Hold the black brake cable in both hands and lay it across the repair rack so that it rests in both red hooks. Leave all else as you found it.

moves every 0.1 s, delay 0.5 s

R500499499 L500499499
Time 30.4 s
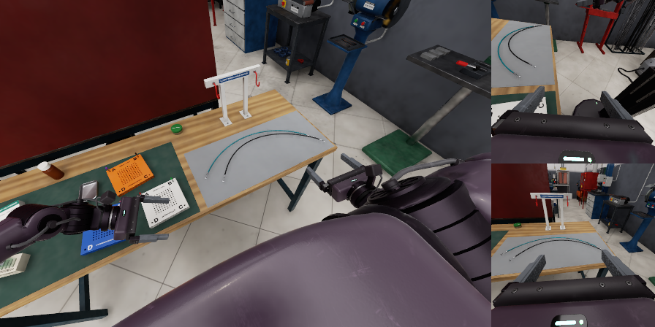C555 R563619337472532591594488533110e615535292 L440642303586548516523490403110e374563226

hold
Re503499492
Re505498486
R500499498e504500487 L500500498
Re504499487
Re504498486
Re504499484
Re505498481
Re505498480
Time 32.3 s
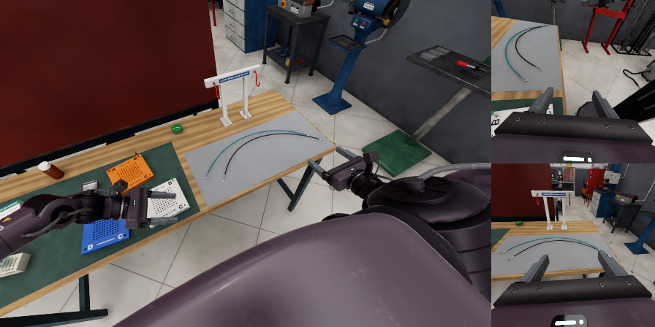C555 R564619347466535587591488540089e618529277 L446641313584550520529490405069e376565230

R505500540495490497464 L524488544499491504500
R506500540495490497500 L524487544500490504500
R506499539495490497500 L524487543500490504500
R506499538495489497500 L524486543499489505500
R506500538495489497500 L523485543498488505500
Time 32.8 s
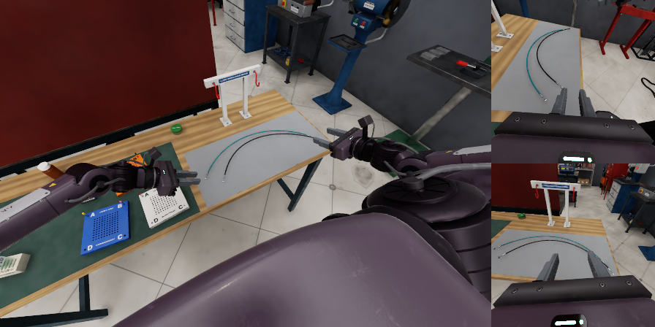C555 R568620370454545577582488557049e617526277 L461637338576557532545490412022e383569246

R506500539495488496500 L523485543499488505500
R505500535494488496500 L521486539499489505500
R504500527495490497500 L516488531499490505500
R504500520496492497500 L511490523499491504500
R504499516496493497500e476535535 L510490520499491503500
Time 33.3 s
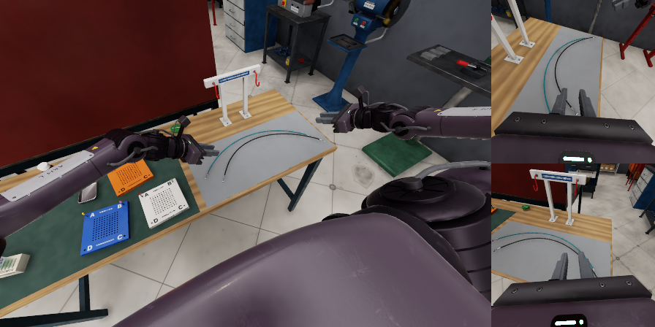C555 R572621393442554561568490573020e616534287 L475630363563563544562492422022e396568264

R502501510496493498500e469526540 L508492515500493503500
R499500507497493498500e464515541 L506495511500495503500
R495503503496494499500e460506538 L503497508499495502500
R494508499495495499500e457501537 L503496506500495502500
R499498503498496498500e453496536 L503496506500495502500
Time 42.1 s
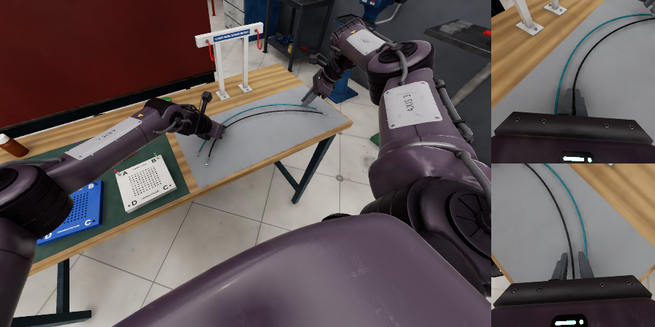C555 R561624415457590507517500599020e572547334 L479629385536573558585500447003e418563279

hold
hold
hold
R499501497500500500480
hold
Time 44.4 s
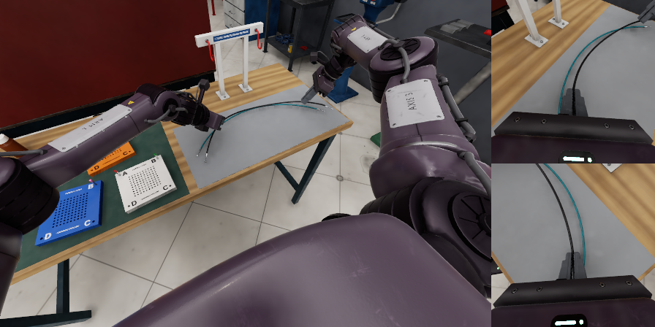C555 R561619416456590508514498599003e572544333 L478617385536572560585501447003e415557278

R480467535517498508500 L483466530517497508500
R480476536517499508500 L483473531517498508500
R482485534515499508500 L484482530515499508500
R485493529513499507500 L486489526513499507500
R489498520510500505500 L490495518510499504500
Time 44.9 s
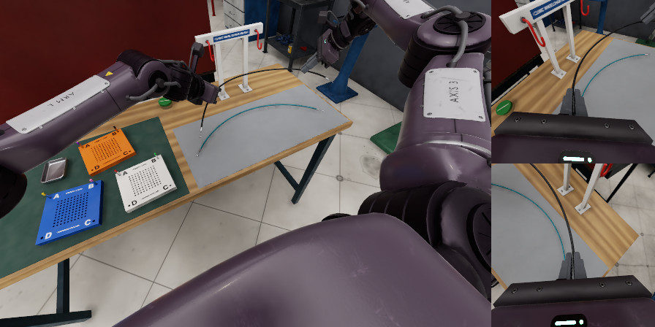C555 R555591427449580530518477595003e579535329 L475590395526558577587520455003e413547278

R493499510506501503500 L494498509506500502500
R496498501 L497498502503500502500
R498498496501500501500e498505501
hold
hold
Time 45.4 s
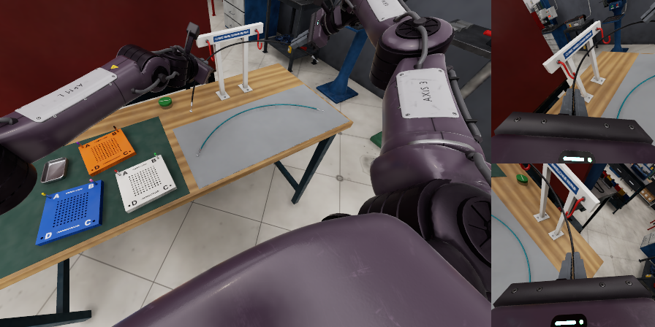C555 R546580447437561548520453586003e568539334 L467578412517537591583544467003e419545280

hold
hold
R499499495 L499499498
hold
R498500497502500500500 L499499499501500500500
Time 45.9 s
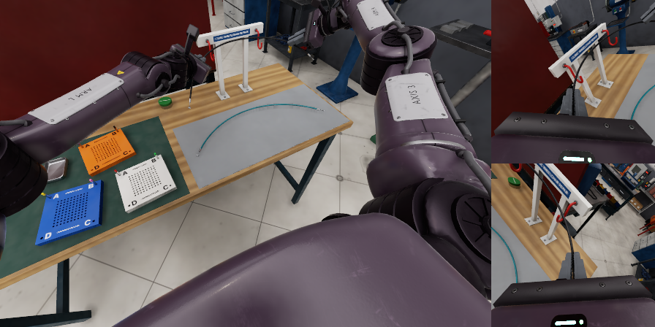C555 R544580451436557551522450583003e567541335 L465577415515532593582548470003e420546281

R496502502506500502500e502509501 L497501503505500502500
R493507507509499505500e504517500 L495505507509499505500
R493513509512499508500e500527501 L495511507513499507500
R494518507514499508500 L496516505514499508500
R496521504512500506500 L497519502512499506500
R498518500509500505500 L499516499508499504500
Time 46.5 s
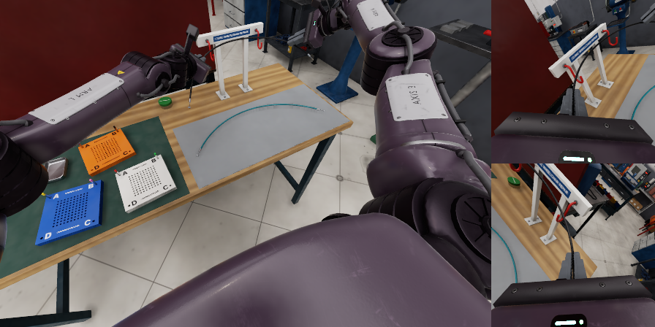C555 R544580451435556552522449583003e567542335 L465577415516532594582548470003e421546281

R498512496506500503500 L499511497505499503500
R498506494 L500505497503500502500
R500500494501500501500 L499502497
hold
hold
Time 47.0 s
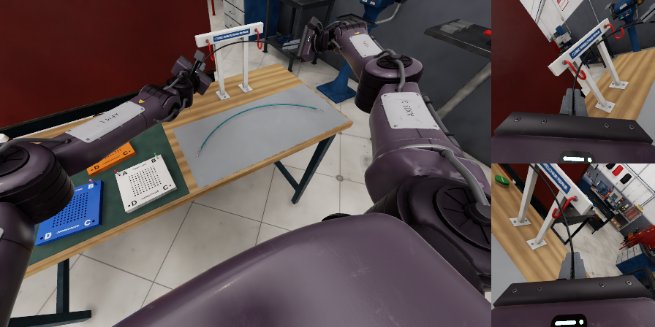C555 R541588457429537560527435571003e569554334 L463585419512513598576562483003e424555282

R498498494
hold
R499498494500500500518 L500498497500500500519
Re502501499
Re505500499
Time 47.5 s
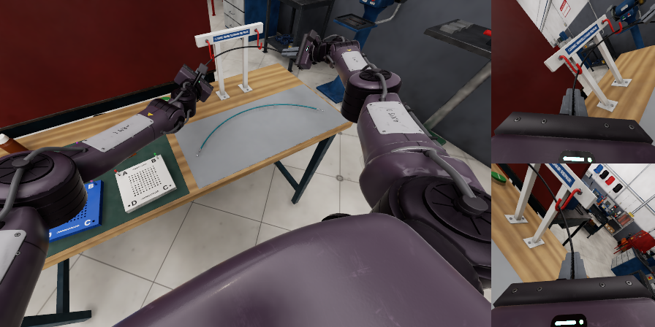C555 R541593458428531562530433568003e565559335 L463588419511508599574566486003e426559282

Re508500498
Re508500498
Re508500498
R499497493500500500540e509499498 L500499497500500500540
R502496491498500498540 L499499493498500498540
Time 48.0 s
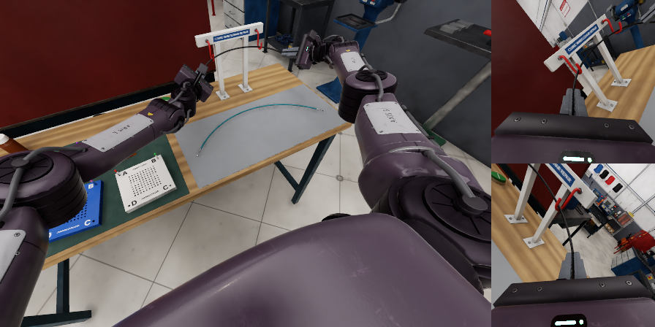C555 R541593458428531562530433568003e563560335 L463588419511508599574565486003e426559282

R508495487495500497534 L499499487496500497534
R514492478492500495500 L500497476492500495500
R520490470488500493500 L502497466487500493500
R524488464486500492500 L506493460486500492500
R524488462485500492500 L510493457485500492500
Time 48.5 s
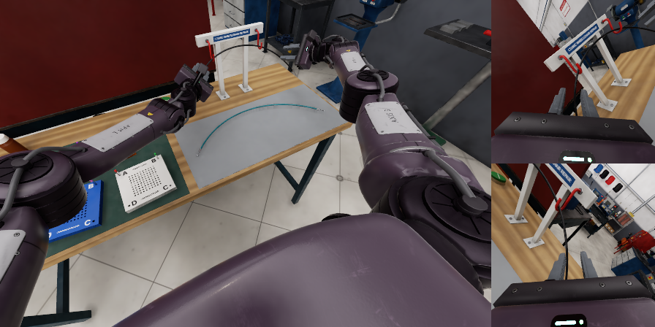C555 R541593458428531562530433568035e566559335 L463588419511509599574565486036e426559282

R524489461485500492500 L512493458485500493500
R522488462487499493500 L514491461487500493500
R516490470490499495500 L512493469490500495500
R510493481493500497500 L508495480494500497500
R504496490 L504497490497500498500
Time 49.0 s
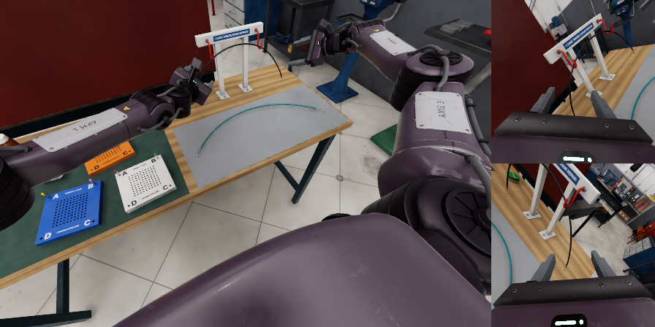C555 R550589447432549555524443579069e585546327 L464587406513525596581554476070e411552277

R499498496499499499500
hold
R499498498
hold
hold
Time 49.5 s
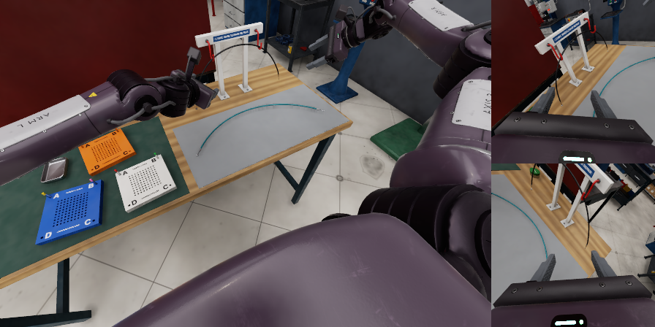C555 R561585431438566543519459589069e592537321 L470584388516542589585539466070e403548272

hold
hold
hold
hold
hold
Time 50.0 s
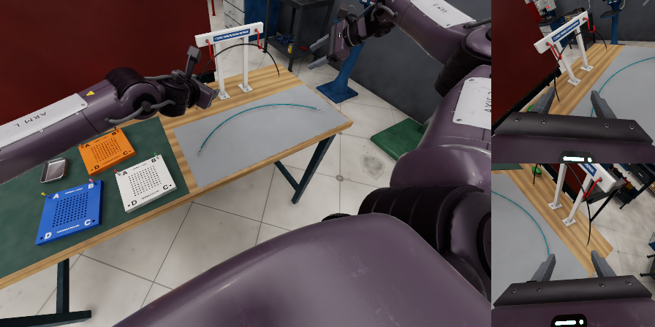C555 R561584430438567542518460590069e592536321 L470583387516543589586538466070e403548272

hold
hold
hold
hold
hold
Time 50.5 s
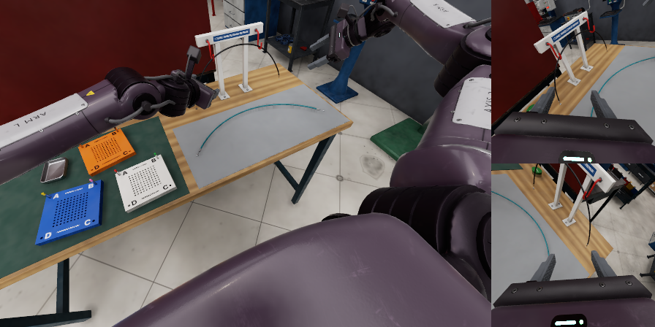C555 R561584430438567542518460590069e592536321 L470583387516543589586538466070e403548272

hold
hold
hold
hold
hold
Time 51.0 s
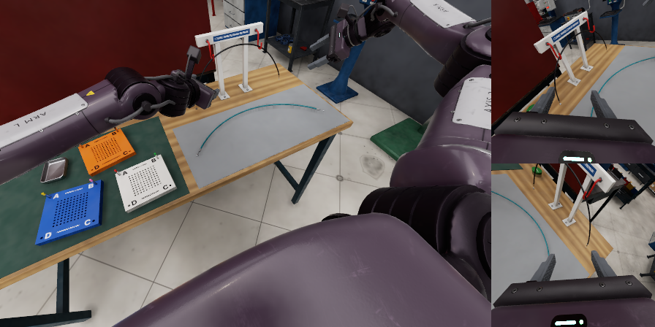C555 R561584430438567542518460590069e592536321 L470583387516543589586538466070e403548272

done
